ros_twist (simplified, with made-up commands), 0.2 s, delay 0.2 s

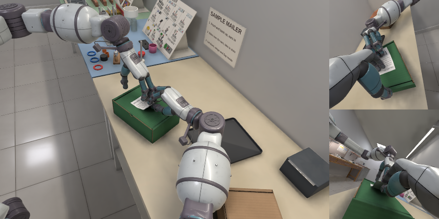R 734 -103 107, -8 78 -62, 7 62 78, 0, tips 22 51 152, 30 67 154, 6 70 153. L 734 14 101, -1 9 -100, -24 97 9, 77, tips 21 -9 153, 30 -107 155, 6 -106 154. Base. Camera 285 -591 690, 53 51 -68, 73 -68 6

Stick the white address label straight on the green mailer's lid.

right_twist: {linear: {x: 0.000, y: 0.000, z: 0.000}, angular: {x: 0.00, y: 0.00, z: 0.00}}
right_gripper: {position: 0.000}
right_thumb: {thumb_x: 0.000, thumb_y: 0.000, thumb_z: 0.000}
right_index: {index_x: 0.000, index_y: 0.000, index_z: 0.000}
right_middle: {middle_x: 0.000, middle_y: 0.000, middle_z: 0.000}
left_twist: {linear: {x: 0.000, y: 0.000, z: 0.000}, angular: {x: 0.00, y: 0.00, z: 0.00}}
left_gripper: {position: 0.082}
left_thumb: {thumb_x: 0.000, thumb_y: 0.000, thumb_z: 0.000}
left_index: {index_x: 0.000, index_y: 0.000, index_z: 0.000}
left_middle: {middle_x: 0.000, middle_y: -0.007, middle_z: 0.001}
cmd_vel: {linear: {x: 0.000, y: 0.000}, angular: {z: 0.00}}
